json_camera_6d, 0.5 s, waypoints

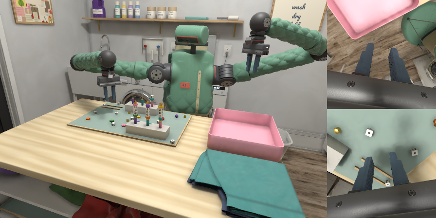R -290 -60 1130, -4 92 39, -83 18 -52, 28. L 423 -190 1003, -3 93 36, -52 -32 79, 27. Camera 1322, 3 -93 -36
{"right": {"position": [-0.290, -0.060, 1.130], "rotation": [0.550, 0.343, -0.761, -0.834, 0.183, -0.521], "gripper": 0.028}, "left": {"position": [0.423, -0.190, 1.003], "rotation": [-0.854, 0.162, -0.494, -0.519, -0.325, 0.791], "gripper": 0.027}}

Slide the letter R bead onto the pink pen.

{"right": {"position": [-0.377, -0.005, 1.143], "rotation": [0.576, 0.312, -0.756, -0.817, 0.183, -0.547], "gripper": 0.027}, "left": {"position": [0.423, -0.190, 1.003], "rotation": [-0.854, 0.162, -0.494, -0.519, -0.325, 0.790], "gripper": 0.027}}
